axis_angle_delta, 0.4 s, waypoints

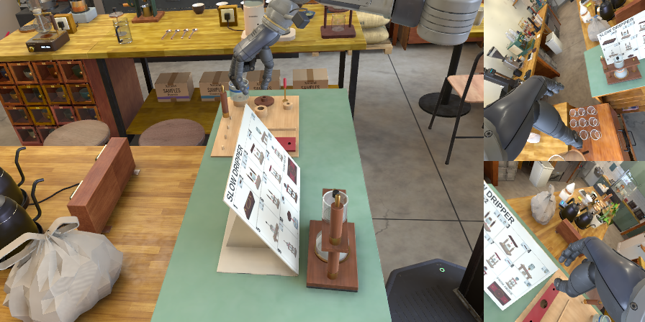R 625 -194 1178, 0 0 -100, 100 -3 0, 31, tips 14 23 124, 24 69 125, 7 70 125, -10 40 66, -21 39 60. L 362 369 1349, 0 0 -100, -100 0 0, 96, tips 15 12 123, 21 -106 124, 4 -106 125, -13 -107 122, -28 -104 102. Base. Camera 827 661 1613, -14 -79 -60, -97 24 -8

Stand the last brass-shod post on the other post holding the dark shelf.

right position: 1.4 -14.9 -2.8; rotation: -0.02 0.01 -1.00 9.6; gripper: 3.1; thumb: 0.0 0.0 0.0; index: 0.0 0.0 0.0; middle: 0.0 0.0 0.0; ring: 0.0 0.1 -0.1; little: 0.0 0.0 0.0
left position: 0.0 0.0 0.0; rotation: 0.87 -0.46 -0.19 0.1
base: 0.0 0.0 0.0
